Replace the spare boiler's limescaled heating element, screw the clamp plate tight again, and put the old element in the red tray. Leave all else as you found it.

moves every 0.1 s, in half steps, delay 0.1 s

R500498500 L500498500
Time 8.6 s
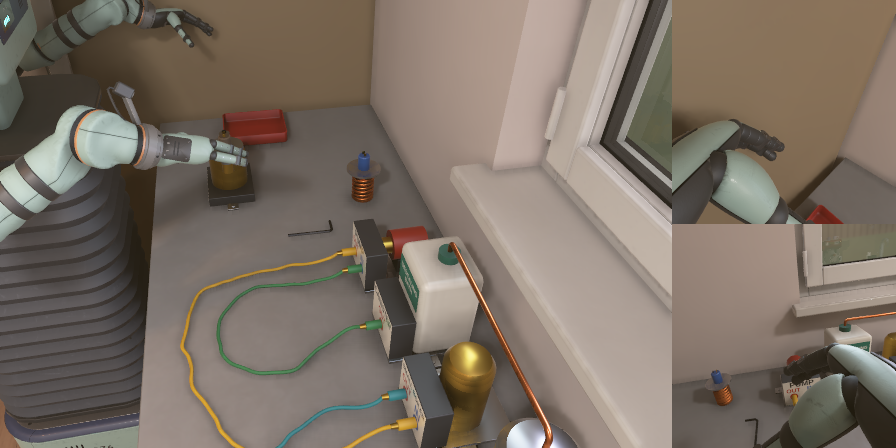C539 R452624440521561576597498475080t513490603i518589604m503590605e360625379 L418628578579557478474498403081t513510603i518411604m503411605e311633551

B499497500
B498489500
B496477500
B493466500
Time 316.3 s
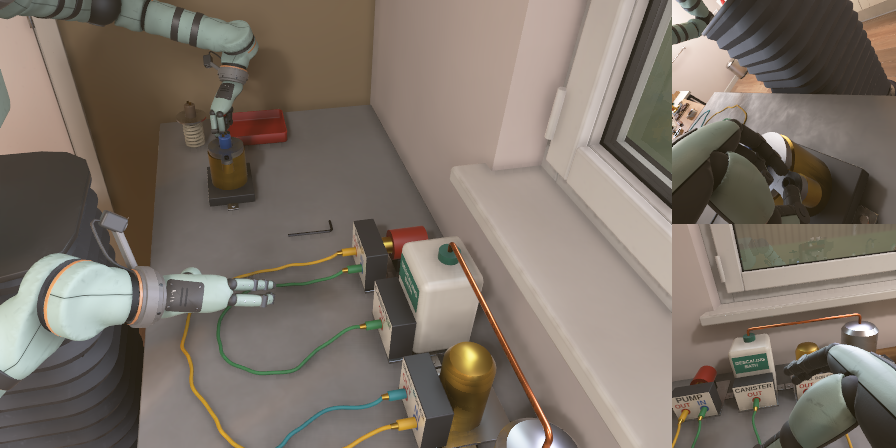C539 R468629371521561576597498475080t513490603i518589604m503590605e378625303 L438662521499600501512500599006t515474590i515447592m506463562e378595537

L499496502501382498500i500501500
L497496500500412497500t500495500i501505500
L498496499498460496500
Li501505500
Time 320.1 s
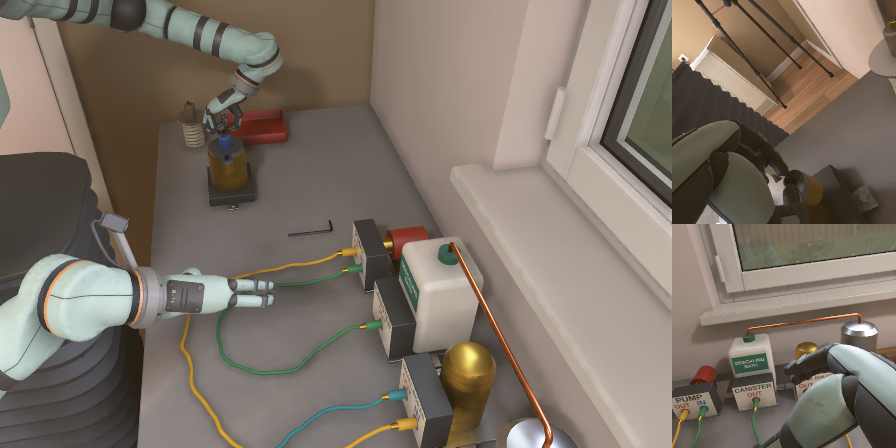C539 R469629371521561576597498475080t513490603i518589604m503590605e378625303 L438662521500600500592500539006t515474590i515448592m506462554e393596531

L498496499m500500505
Lt500499500
Lm500501503
hold
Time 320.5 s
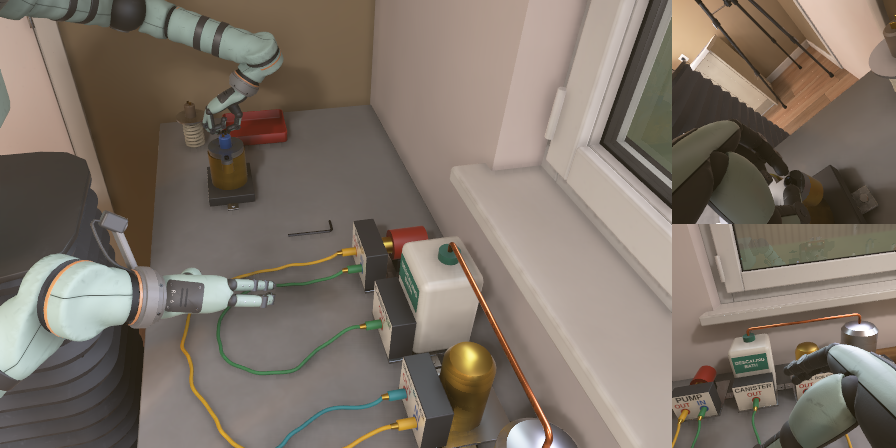C539 R469629371521561576597498475080t513490603i518589604m503590605e378625303 L438662520500600500592500539006t515474590i515448592m506463561e393596531

L498488499t499501501i499498500
L498468499
L497448500t500502500
L497434500t500501500
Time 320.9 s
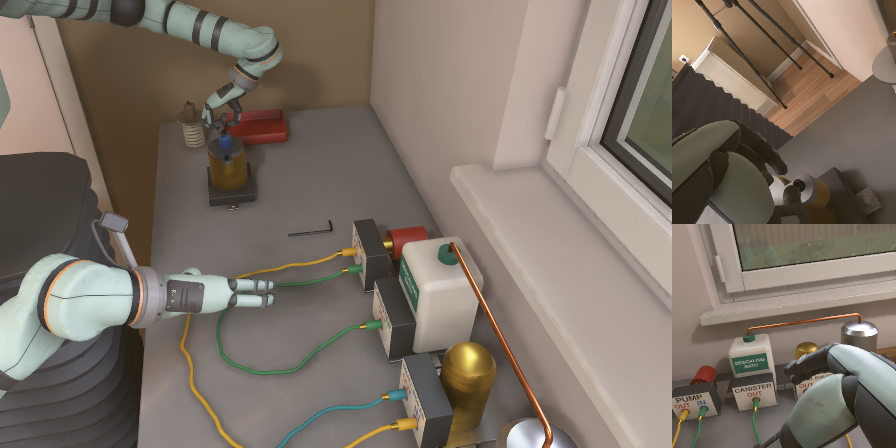C539 R469629371521561576597498475080t513490603i518589604m503590605e378625303 L438658520500600500592500539007t514474591i515446592m506464562e393594532

L498434499
L498444499
L498464499
L498484499
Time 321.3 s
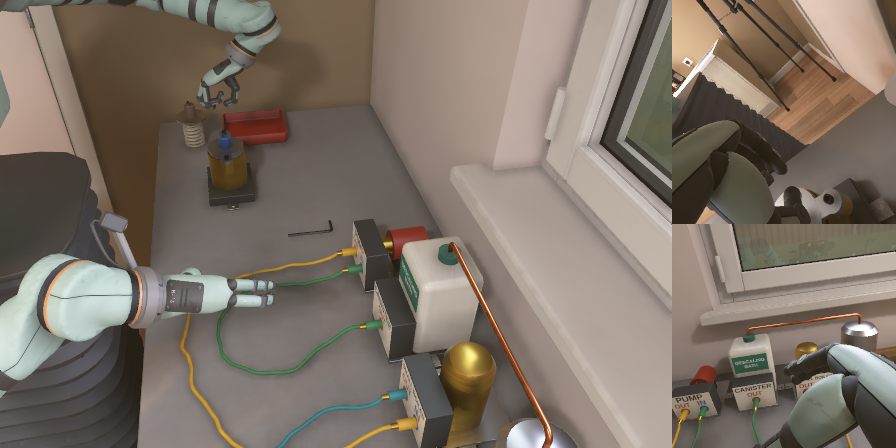C539 R468629371521561576597498475080t513490603i518589604m503590605e378625303 L438645520500600500592500539008t515475591i515446592m506464562e392585536

hold
hold
L502494491508494486500
L506494482517486470500
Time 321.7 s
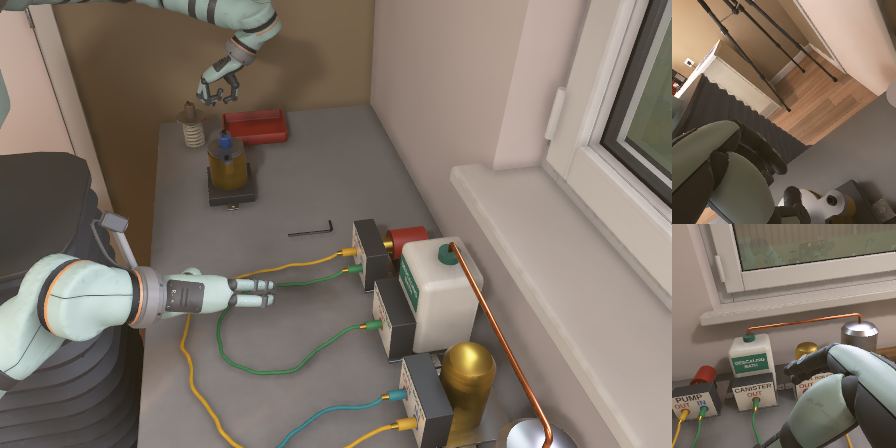C539 R469629371521561576597498475080t513490603i518589604m503590605e378625303 L438645520501600501592499539008t515475591i515446592m506464562e392584537

L508494476524480461500
L511492471530476452500
L514494468531474448500
L514496468531474448500
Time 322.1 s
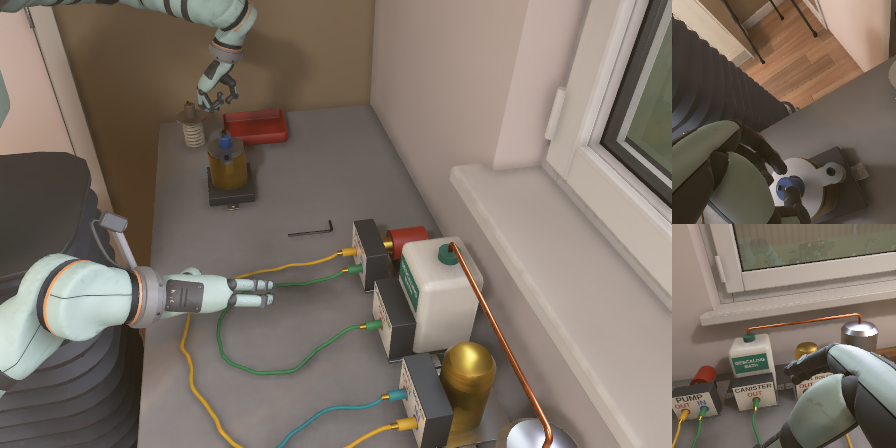C539 R468629371521561576597498475080t513490603i518589604m503590605e378625303 L442643515530592523578462549008t515475591i515446592m506464562e383586540

L515496469527478446500
L515496469523484442500
L515496469515496439500
L514496471509508437500
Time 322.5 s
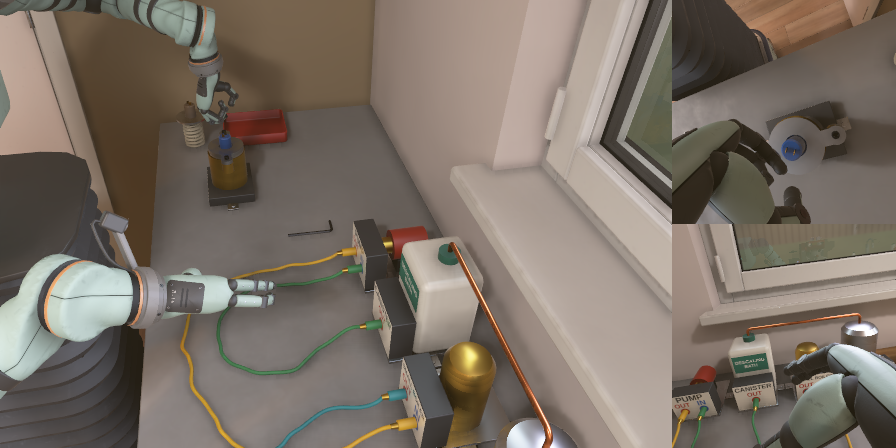C539 R469629371521561576597498475080t513490603i518589604m503590605e378625303 L446643510555571544551429549008t515475591i515446592m506464562e376590540

L513498475503518438500
L513498479501526438500
L513498479501528438500
L513500479502530440500
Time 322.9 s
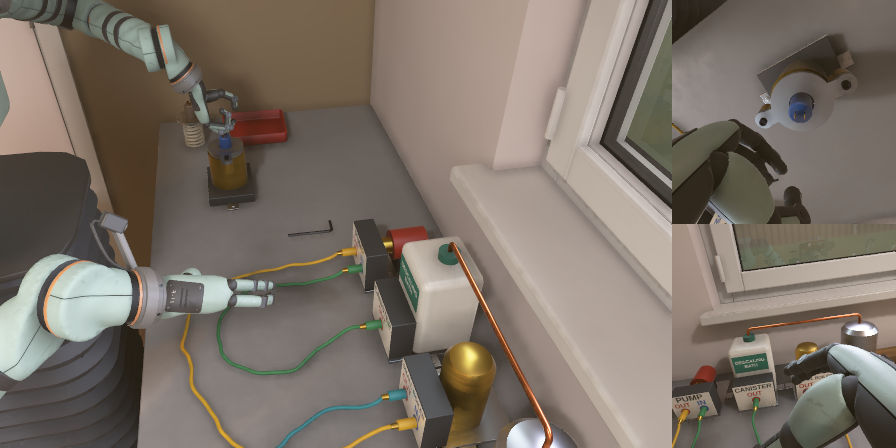C539 R468629371521561576597498475080t513490603i518589604m503590605e378625303 L451641503588531536514411543008t515475591i515446592m506464562e362598539

L517500480503536442500
L517500480502542447500
L516500482504550458500
L516500485505558469500
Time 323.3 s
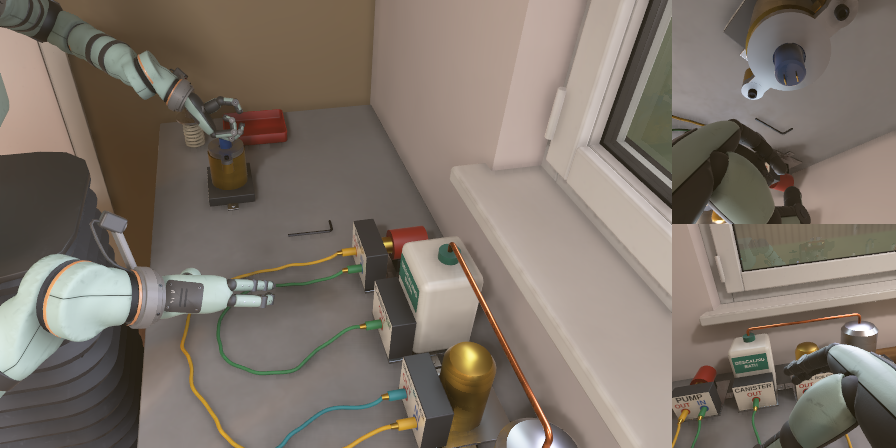C539 R468629371521561576597498475080t513490603i518589604m503590605e378625303 L455640498599496514490410543008t515475591i515446592m506464562e348604536

L521496485508562476500
L523496489509564482500
L523496492510564483500
L523494492512564484500
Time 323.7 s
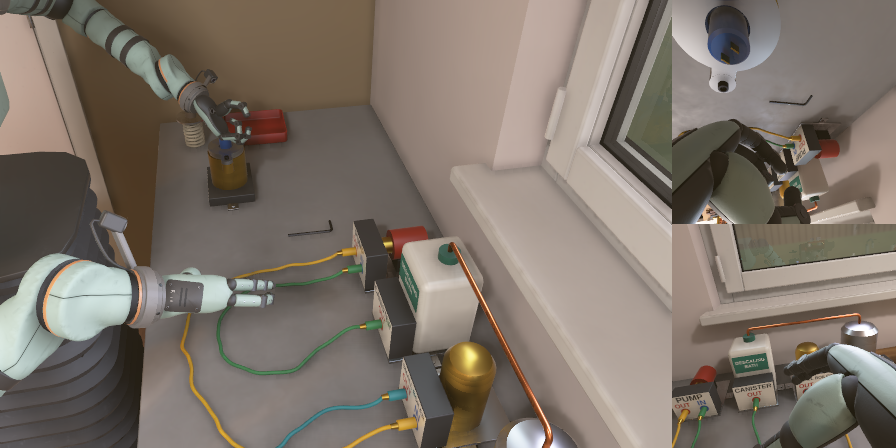C539 R468629371521561576597498475080t513490603i518589604m503590605e378625303 L459639492590476464493410543008t515475591i515446592m506464562e356594541

L524492488515564486500
L523490485520562493500
L523488482530558500500
L523486479538552506500
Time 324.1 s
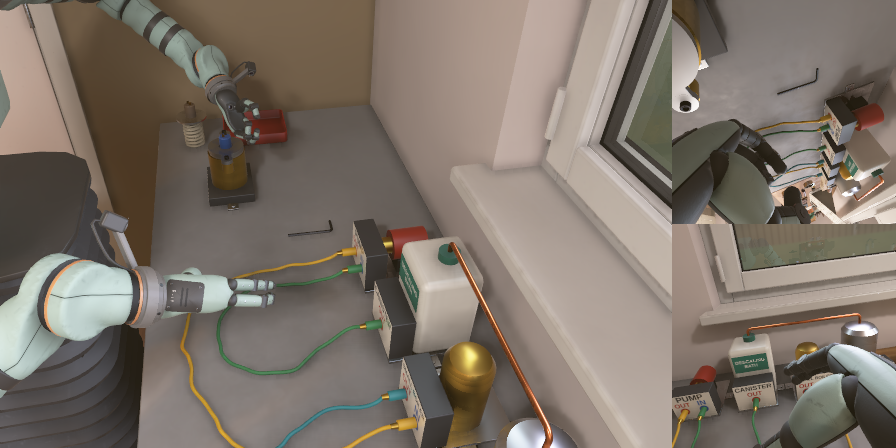C539 R469629371521562576597498475080t513490603i518589604m503590605e378625303 L463638488561477424504405532008t515475591i515446592m506464562e374585542

L523484479545546510500
L524482478549542511500e584430477
L522482477552542511500
L523484475553542512500
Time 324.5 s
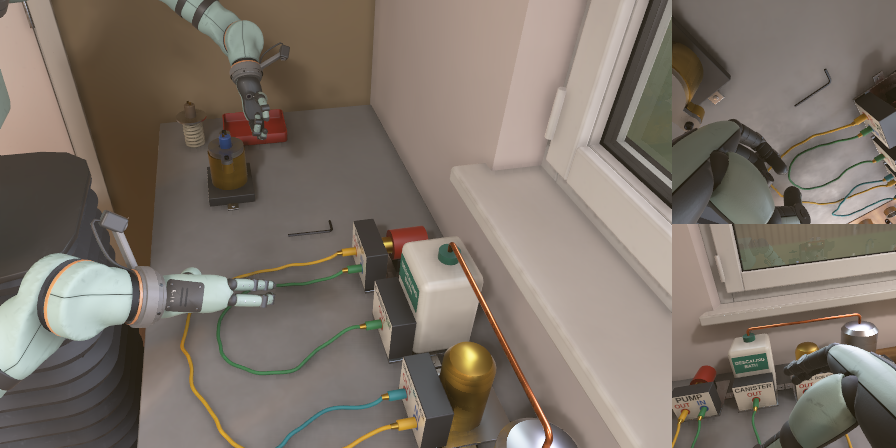C539 R468629371521562576597498475080t513490603i518589604m503590605e378626303 L467636483531510405516401495008t515475591i515446592m506464562e392573539

L523484472555538510500
L521482471556534509500
L521482468559524504500
L519482467563514499500
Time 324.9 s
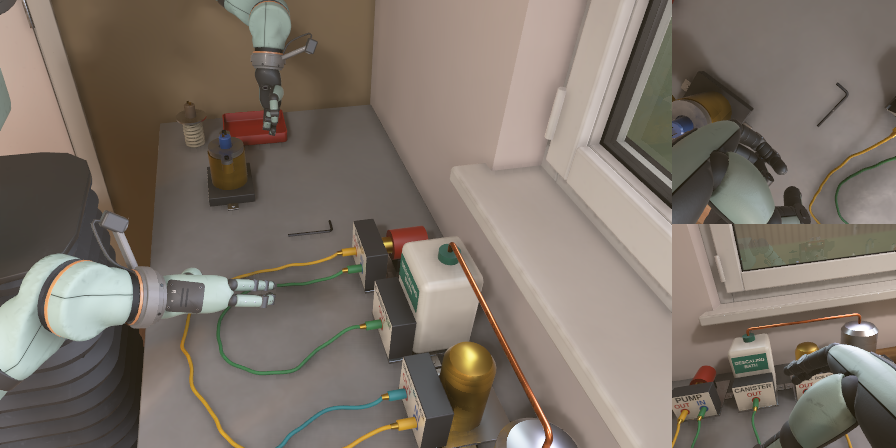C539 R469629371521562576597498475080t513490603i518589604m503590605e378626303 L472635478504550413517414452008t515475591i515446592m506464562e409560529

L516484465565502493500
L514486463565494486500
L512488464565492483500
L512488464563492485500
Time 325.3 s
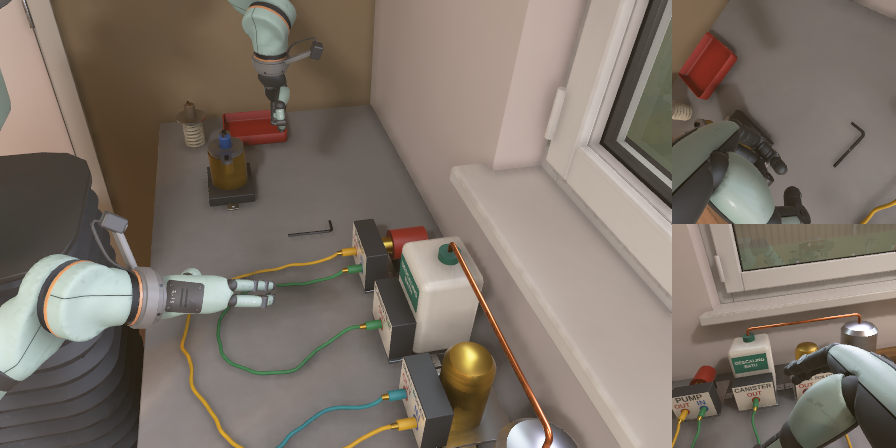C539 R468629371521561576597498475080t513490603i518589604m503590605e378626303 L476633473508584447512446417008t515475591i515446592m506464562e421546514

L513490465563490485500
L513492465561490485500
L508496469551494488500
L503498475537496490500
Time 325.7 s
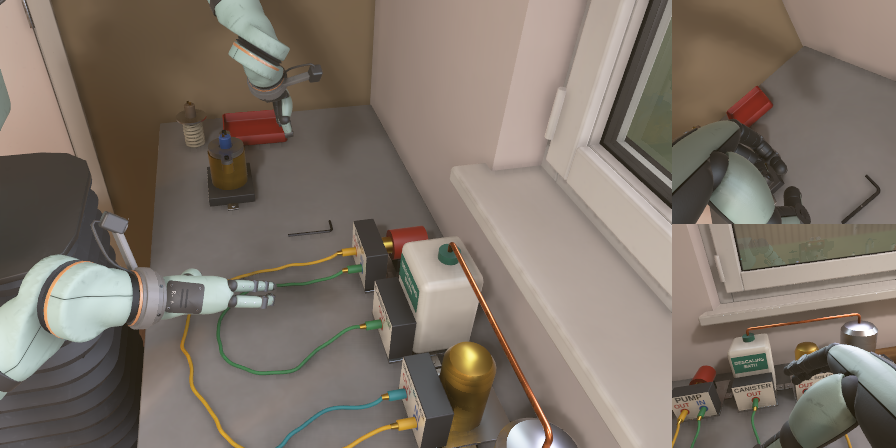C539 R469629371521561576597498475080t513490603i518589604m503590605e378626303 L480632467521597491515487402008t515475591i515446592m506464562e431539489

L499498487519498494500
L496498499507498498500
L496500502
hold
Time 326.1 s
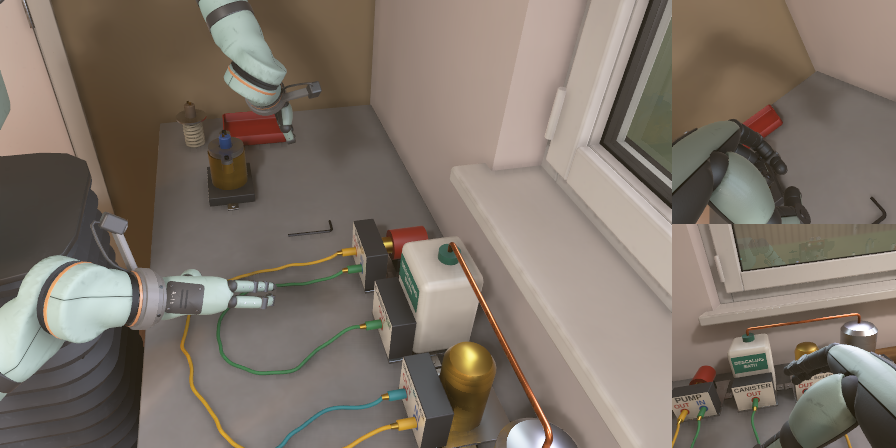C539 R469629371521561576597498475080t513490603i518589604m503590605e378626303 L481632466525597504517500401008t515475591i515446592m506464562e434539477

R499498502
R500510500e504506495 L498510499e503508492
R499526502e505520494 L497528500499500502500e506524492
R497540500e505534494 L499542502e510538497
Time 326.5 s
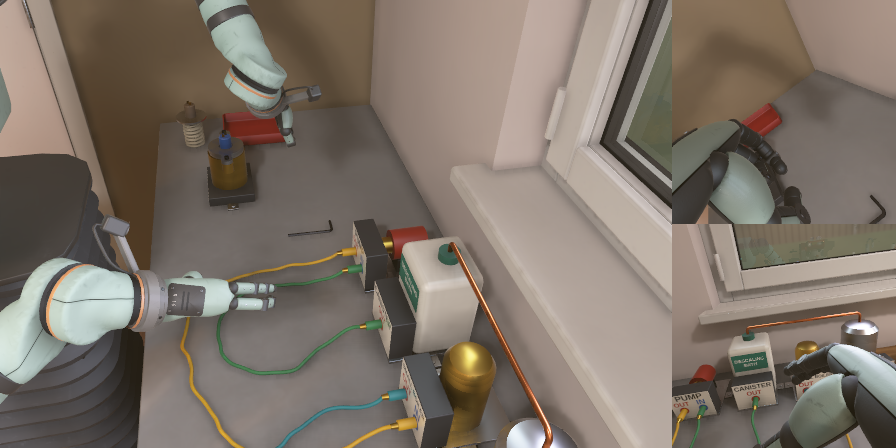C539 R469631371521561576597498475080t513490603i518589604m503590605e378626303 L481634465525597504517500401008t515475591i515446592m506464562e434540476

R499544502e504540495 L499544502e510542500
R499538502500500500500e504540495 L499540502e509536502
R496524502e505530494 L496524502e507524500
Re504514495
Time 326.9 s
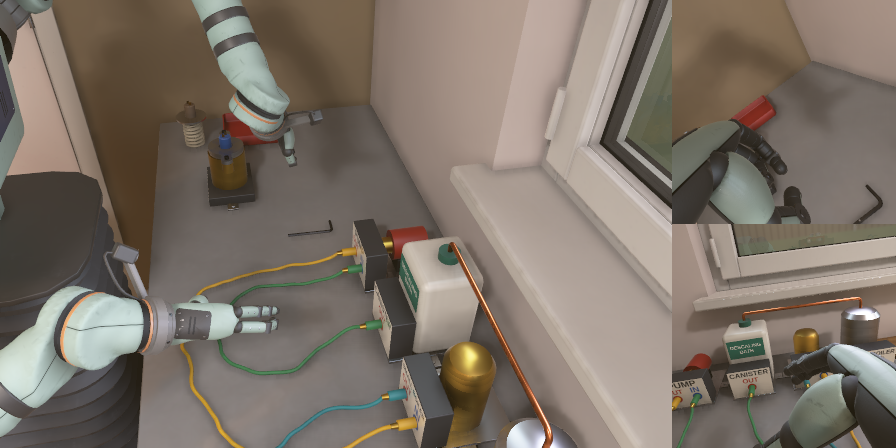C539 R469641371520562576597499475080t513490603i518589604m503590605e379634302 L481644465524597504517500401008t515475591i515446592m506464562e436549475

L496494502501500498500
hold
hold
hold
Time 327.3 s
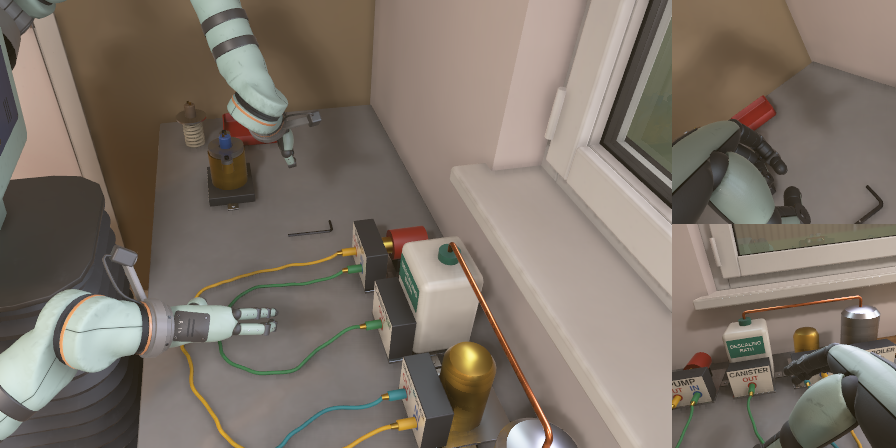C539 R468641371521561576597498475080t513490603i518589604m503590605e379636301 L480644465525597504517500401008t515475591i515446592m506464562e436549475

L499520502
L497542500
L497564500
L497582500
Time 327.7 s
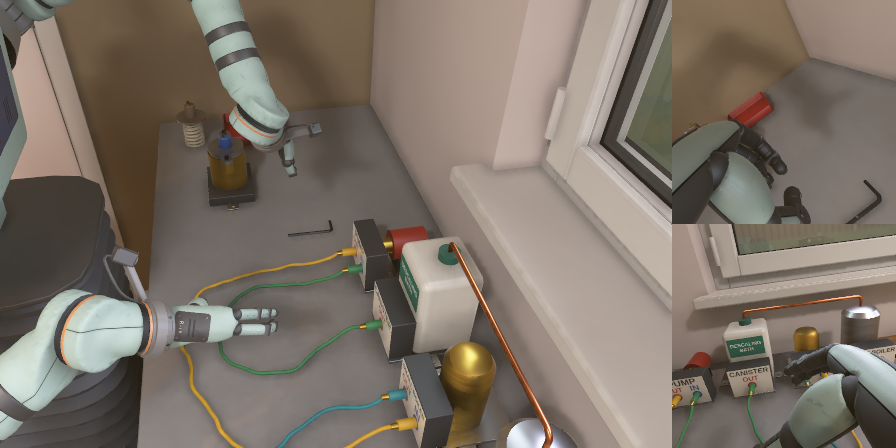C539 R469641371521561576597498475080t513490603i518589604m503590605e379636301 L481649465524597504517500401008t515475591i515446592m506464562e438553475

L497592500
L497592500
L497590500e506588495
L497584500e500594510
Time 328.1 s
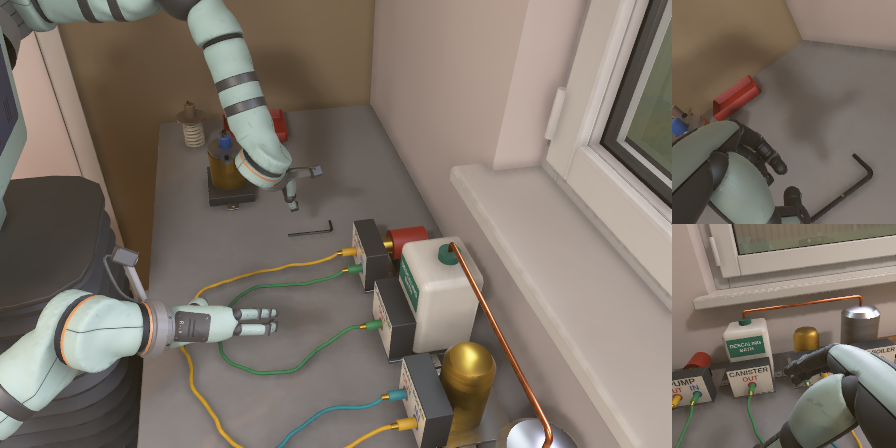C539 R469641371521561576597498475080t513490603i518589604m503590605e379636301 L481671465524597504517500401008t515475591i515446592m506464562e441569472

L497566500e497582515
L498546503e495558511
L498522503e496532509
L497504500e498510503
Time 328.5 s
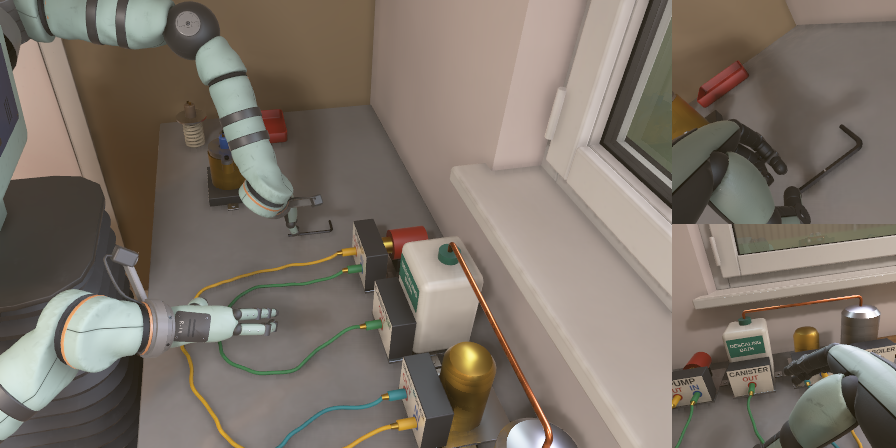C539 R469641371521562576597498475080t513490603i518589604m503590605e379636301 L481685465524597504517500401008t515475591i515446592m506464562e440586474

hold
hold
L498508506e497516508
L499520512e493530512
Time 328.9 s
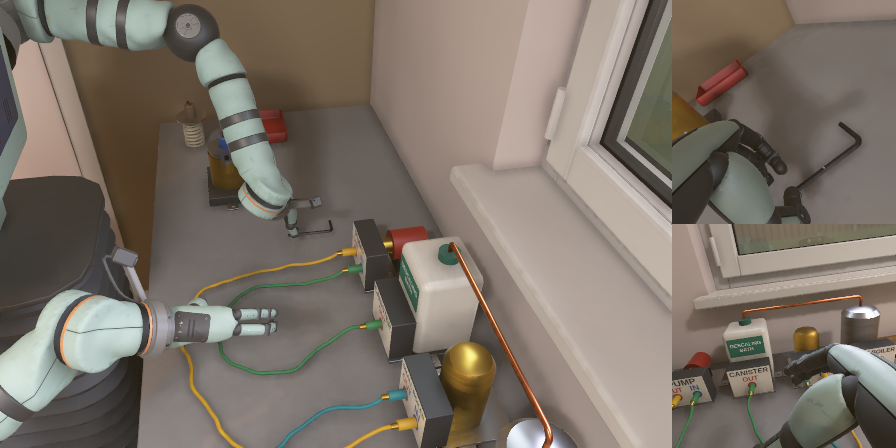C539 R469641371521561576597498475080t513490603i518589604m503590605e379636301 L481685465525597504517500401008t515475591i515446592m506464562e440587474

L498520509e494528508
L499516504
L497512500
L497508500e496516502
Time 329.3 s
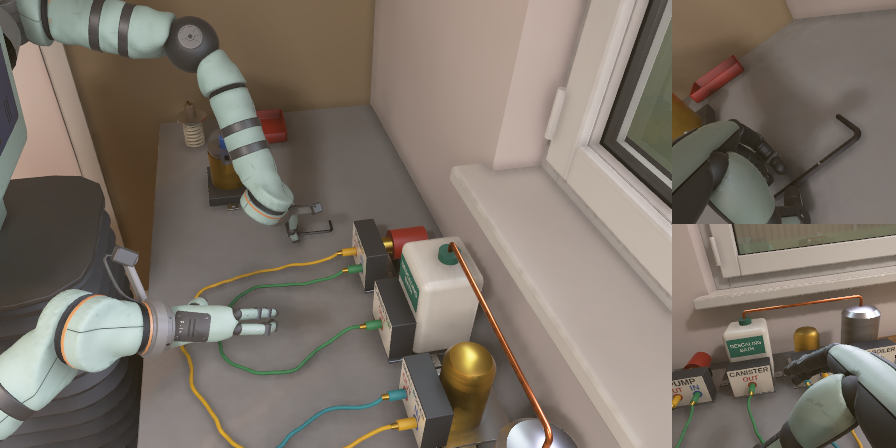C539 R469641371521561576597498475080t513490603i518589604m503590605e379636301 L481690466524597504517500401008t515475591i515446592m506464562e439593476

Le496514505
L498500503
hold
hold
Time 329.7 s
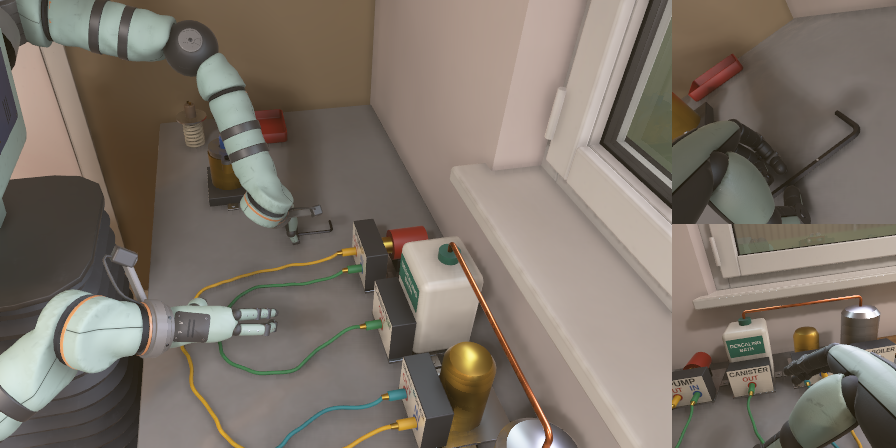C539 R469641371521561576597498475080t513490603i518589604m503590605e379636301 L481691466524597504517500401008t515475590i515446592m506464562e439595476

Lt500498500i500503500
Lt500495500i501505500
Lt500496500
Li501505500
Li501505500
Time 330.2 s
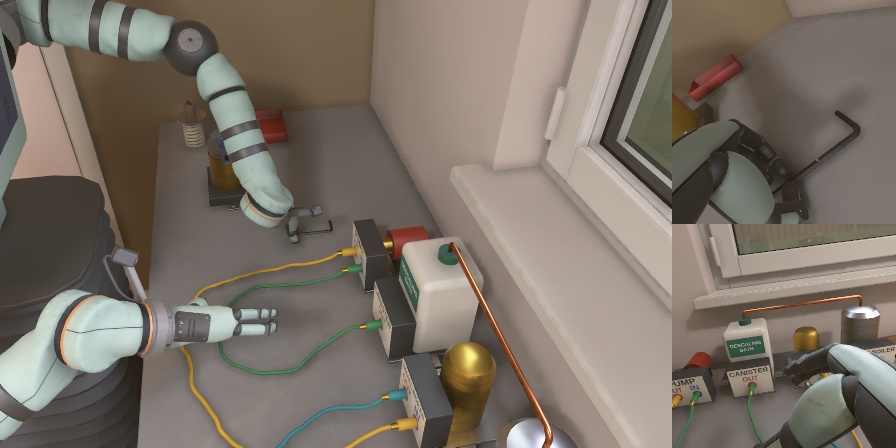C539 R469641371521561576597498475080t513490603i518589604m503590605e379636301 L481691466524597504517500401002t515471590i515450592m506464562e439595476

Lt500498500i500505500
Lt500497500i500505500
Lt500497501
Lt500500499i500501500
Lt500498498i501503497m500500499
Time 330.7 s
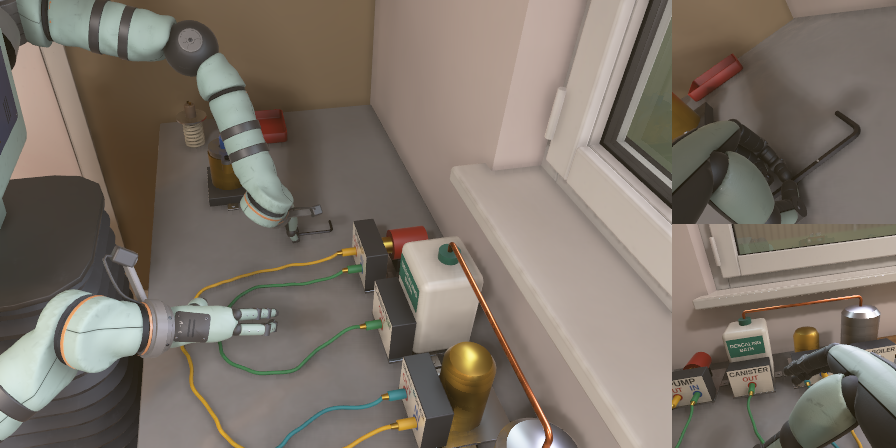C539 R469641371521561576597498475080t513490603i518589604m503590605e379636301 L481691467525597504517500401000t515469591i516456592m506464562e439595476

Lm500500497
Lt500496499i501504498
Lt500495499m500500497
Lt500496499m500500497
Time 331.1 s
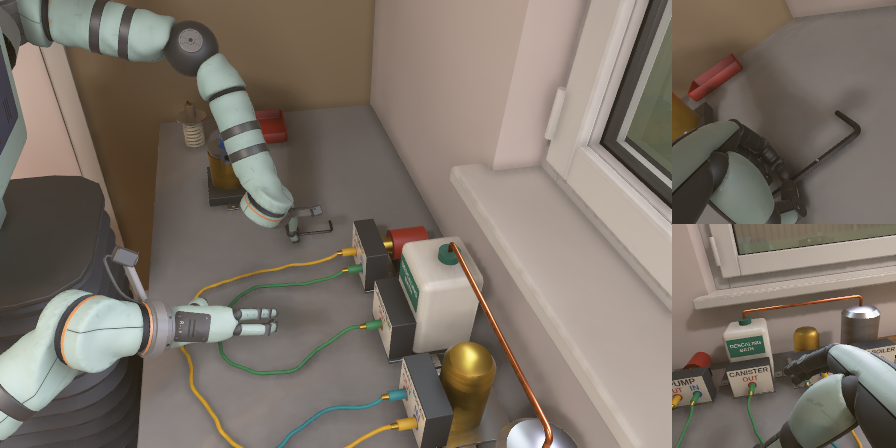C539 R469641371521561576597498475080t513490603i518589604m503590605e379636301 L481691466524597504517500401000t515469590i516456591m506464559e439595476

Lt500496498
L499498502t500495498i500506497m500500497
L499492502i500505497
L499486502t501496498i501504498m500500497
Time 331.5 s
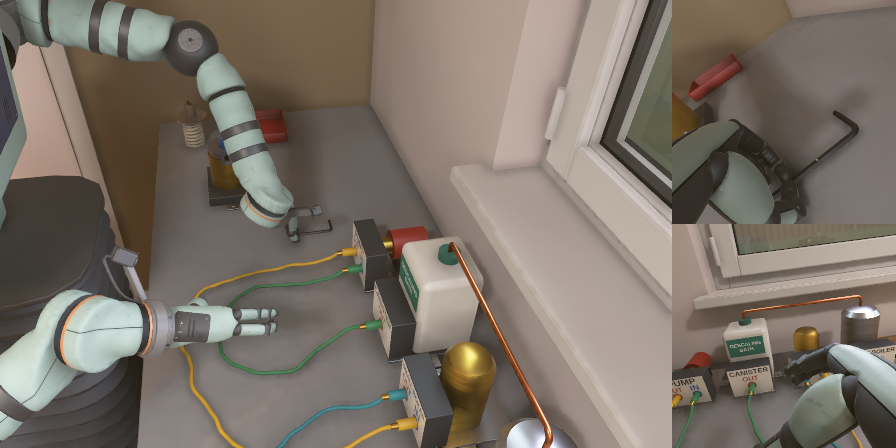C539 R469641371521561576597498475080t513490603i518589604m503590605e379636301 L481691466524597504517500401000t515469590i516457592m506464556e439595476

L497484500t501497499i501503499m500499498
L497482500t500497499m500499500
L499472502i500503498
L499462502
